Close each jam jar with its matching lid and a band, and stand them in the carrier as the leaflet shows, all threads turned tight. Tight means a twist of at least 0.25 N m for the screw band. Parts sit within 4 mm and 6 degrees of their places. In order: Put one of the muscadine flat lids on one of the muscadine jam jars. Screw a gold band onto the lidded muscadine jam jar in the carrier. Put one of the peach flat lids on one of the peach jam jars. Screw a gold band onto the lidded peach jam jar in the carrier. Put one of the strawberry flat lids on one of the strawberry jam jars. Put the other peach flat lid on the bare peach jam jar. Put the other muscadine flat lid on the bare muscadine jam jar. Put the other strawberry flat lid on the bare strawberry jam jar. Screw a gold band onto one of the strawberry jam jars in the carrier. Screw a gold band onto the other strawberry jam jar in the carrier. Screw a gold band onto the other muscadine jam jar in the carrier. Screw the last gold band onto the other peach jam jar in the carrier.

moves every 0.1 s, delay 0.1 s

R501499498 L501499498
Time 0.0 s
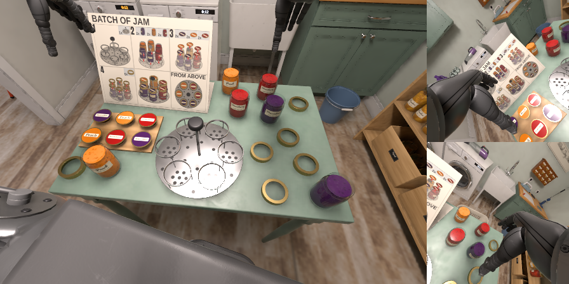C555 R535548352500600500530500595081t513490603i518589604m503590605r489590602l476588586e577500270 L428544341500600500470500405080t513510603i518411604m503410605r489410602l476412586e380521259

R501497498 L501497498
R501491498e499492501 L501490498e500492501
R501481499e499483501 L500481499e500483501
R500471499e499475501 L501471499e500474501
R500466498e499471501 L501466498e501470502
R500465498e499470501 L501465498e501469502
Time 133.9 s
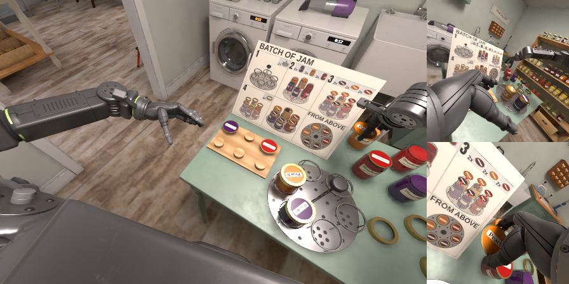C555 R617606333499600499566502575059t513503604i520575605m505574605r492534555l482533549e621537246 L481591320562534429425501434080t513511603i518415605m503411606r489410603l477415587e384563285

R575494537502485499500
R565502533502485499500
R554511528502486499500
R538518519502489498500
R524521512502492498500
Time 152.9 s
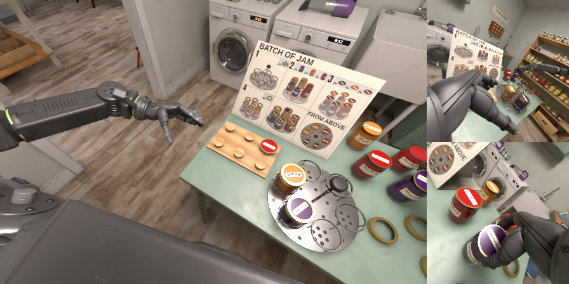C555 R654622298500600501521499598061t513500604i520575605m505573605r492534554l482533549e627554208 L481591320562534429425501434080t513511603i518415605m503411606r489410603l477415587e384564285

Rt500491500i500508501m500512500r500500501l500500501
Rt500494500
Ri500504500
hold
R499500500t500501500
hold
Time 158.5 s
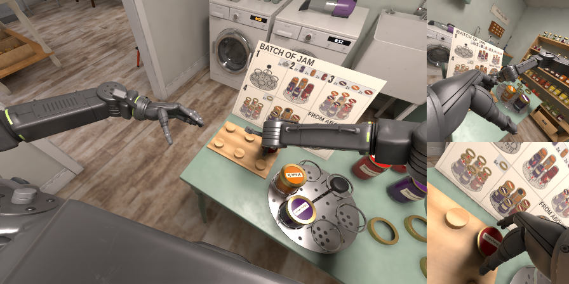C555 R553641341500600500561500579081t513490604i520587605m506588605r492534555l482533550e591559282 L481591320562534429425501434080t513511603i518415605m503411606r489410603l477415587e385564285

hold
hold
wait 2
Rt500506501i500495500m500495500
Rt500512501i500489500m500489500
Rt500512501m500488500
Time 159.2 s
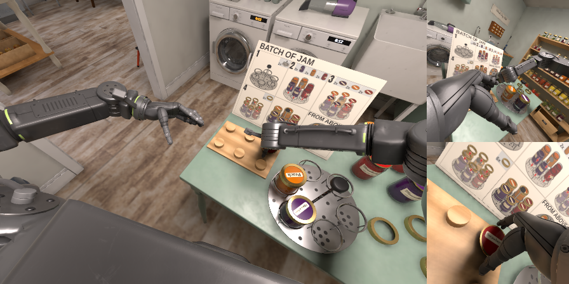C555 R553642341500600500561500579081t513491604i520586605m506587605r492534555l482533550e590559282 L481591320562534429425501434080t513511603i518415605m503411606r489410603l477415587e385563285

Rt500502501i500503499m500501500l501500500
Rt500499500i500506500m500503500r500500498l501500499
Rt500501499i500501500m500501500l501500498
Rr499500497l500500498
Rt500498499i500501499m500498500r500499502l500500501
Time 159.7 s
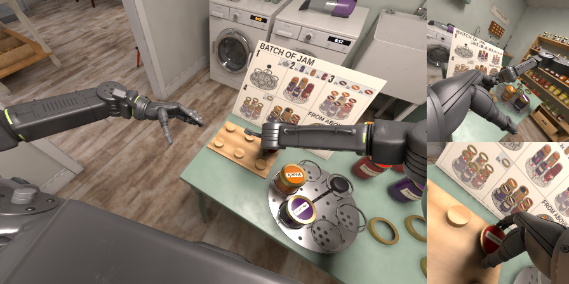C555 R553642341500600500561500579071t513499605i520583606m506582605r492534554l482533549e590559282 L481591320562534429425501434080t513511603i518415605m503411606r489410603l477415587e385564285

R501498499t500500499i500498499m500496500
R501495499t500501500i500497500r500500502
R502486498t500503500i500495500
R503474498t500503500i500499500
R511461494t500504500i500499500m500498500r500500498l500500499
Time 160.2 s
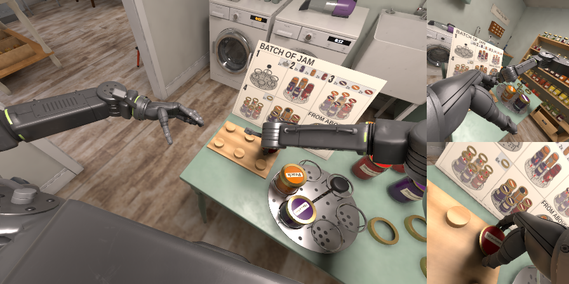C555 R553641341500600500561500579063t513502605i520578605m505577605r492534555l482533550e591559282 L481591320562534429425501434080t513511603i518415605m503411606r489410603l477415587e385564285

R525451489i500498500l500500498e528467484
R542450482m500497500r500500497e538463472
R558456476t500503500i499496500l500500498e548467459
R570467470e551473449
R577477467t500504500m500498500r500501498e551482441
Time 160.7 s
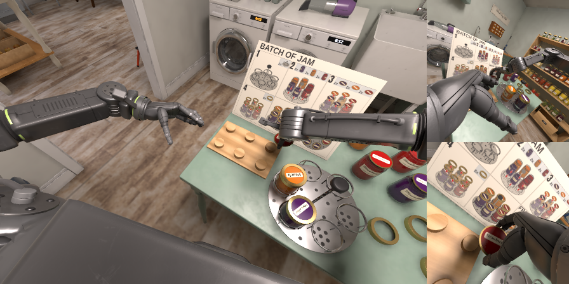C555 R563625337500600500561500579060t513503605i520577605m505574605r492534553l482533548e602548275 L482592320562534429425501434080t513511603i518415605m503411606r489410603l477415587e385564284

R581485467t500503500i500498500m500499500r500501499e546488438
R582488468t500503500i500498500m500499500e542493434
R583491471500500500500t500502500r500500501e535499435
R584492474t500501500l500500501e530508435
R585492479i500499500r500500502e523509440
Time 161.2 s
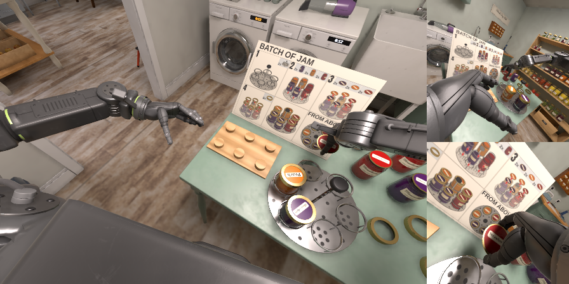C555 R592618326500600500561500579056t512505605i520575605m505572605r492535551l482533547e620542251 L481591320562534429425501434080t513511603i518415605m503411606r489410603l477415587e384564285

R587492483e516507450
R588492488l501500501e511504459
R587491493e506501473
R587491497r500499501
R587492501
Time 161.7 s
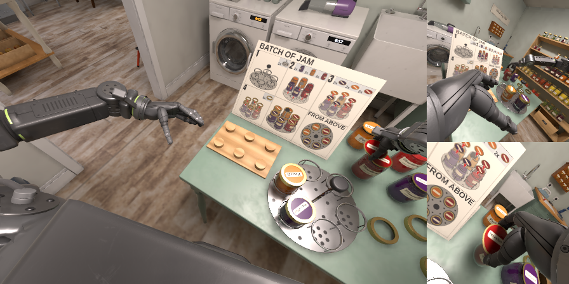C555 R625615321499600500561501579057t512505605i520575605m505572605r492535553l482533548e626545232 L481591320562534429425501434080t513511603i518415605m503411606r489410603l477415587e384564285

R586491504t501501500
R584491506l500500501
R577491506
R568492506t500501500
R555493505e493508528
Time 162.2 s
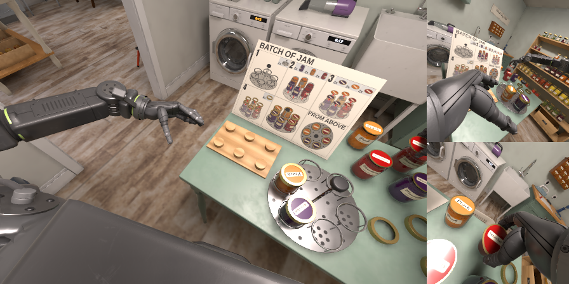C555 R657612322499600499561501579057t513504605i520575605m505572605r492534554l482533549e626545233 L481591320562535429425501434080t513511603i518415605m503411606r489410603l477415587e384563285

R542495504e493509525
R529497503e494507520
Re496505514
hold
R501499500
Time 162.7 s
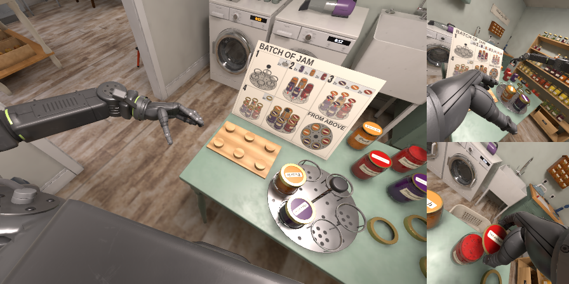C555 R674611323499600500561500579057t513504605i520575605m505572605r492534554l482533549e624549242 L481592320562534429425501434080t513511603i518415605m503411606r489410603l477415587e384564285

hold
hold
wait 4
R498498499
hold
hold
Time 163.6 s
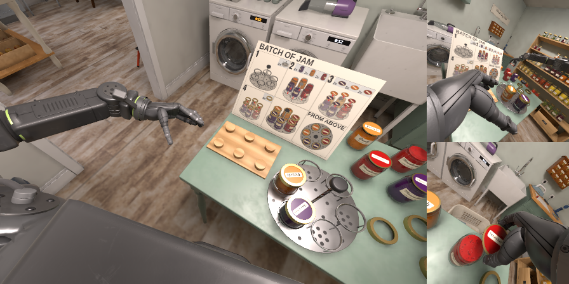C555 R674611324500600500561500579057t513504605i520575605m505572605r492534554l482533549e624549242 L481592320562534429425501434080t513511603i518415605m503411606r489410603l477415587e384564285

hold
R495504500
R491509500
R486516500
R484520499
R485521499
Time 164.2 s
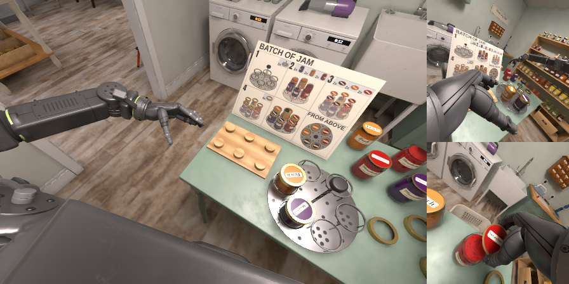C555 R671615324500600500561500579057t513504605i520575605m505572605r492534554l482533549e624550242 L481592320562534429425501434080t513511603i518415605m503411606r489410603l477415587e384564285

R487520499
R491516499
R494512500
R496508499
R498504499
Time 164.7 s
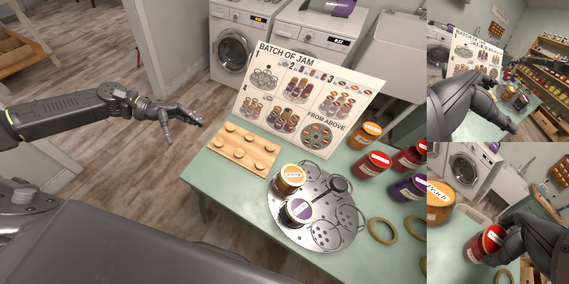C555 R668621324500600500561500579057t513504605i520575605m505572605r492534554l482533549e624551241 L481592320562534429425501434080t513511603i518415605m503411606r489410603l477415587e384564285

Rt499501500
hold
hold
hold
Rt501500500i500500501
R499500499t501499500i500501500m500501500
